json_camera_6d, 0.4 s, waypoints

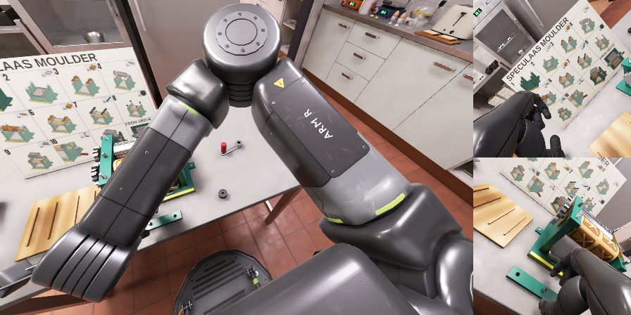R -228 157 390, -6 60 80, -38 -75 54, 26, tips 15 18 124, 15 75 126, 7 44 74, -10 40 66, -22 39 60. L -539 -9 281, -6 60 80, 22 79 -57, 17, tips 17 -24 106, 17 -69 107, 6 -44 74, -10 -40 66, -21 -40 59. Base. Camera 1266, 6 -60 -80
{"right": {"position": [-0.228, 0.157, 0.390], "rotation": [-0.923, 0.270, -0.273, -0.380, -0.752, 0.539], "gripper": 0.026, "thumb": [0.015, 0.018, 0.124], "index": [0.015, 0.075, 0.126], "middle": [0.007, 0.044, 0.074], "ring": [-0.010, 0.040, 0.066], "little": [-0.022, 0.039, 0.060]}, "left": {"position": [-0.539, -0.009, 0.281], "rotation": [0.973, -0.143, 0.182, 0.223, 0.790, -0.572], "gripper": 0.017, "thumb": [0.017, -0.024, 0.106], "index": [0.017, -0.069, 0.107], "middle": [0.006, -0.044, 0.074], "ring": [-0.010, -0.040, 0.066], "little": [-0.021, -0.040, 0.059]}, "base": [0.000, 0.000, 0.000]}

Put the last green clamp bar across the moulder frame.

{"right": {"position": [-0.226, 0.174, 0.414], "rotation": [-0.923, 0.271, -0.274, -0.380, -0.751, 0.539], "gripper": 0.015, "thumb": [0.016, 0.028, 0.123], "index": [0.016, 0.065, 0.124], "middle": [0.007, 0.043, 0.073], "ring": [-0.010, 0.040, 0.065], "little": [-0.022, 0.040, 0.059]}, "left": {"position": [-0.539, -0.009, 0.281], "rotation": [0.973, -0.143, 0.182, 0.223, 0.790, -0.571], "gripper": 0.018, "thumb": [0.017, -0.024, 0.106], "index": [0.017, -0.069, 0.107], "middle": [0.006, -0.044, 0.074], "ring": [-0.010, -0.040, 0.066], "little": [-0.022, -0.039, 0.058]}, "base": [0.000, 0.000, 0.000]}
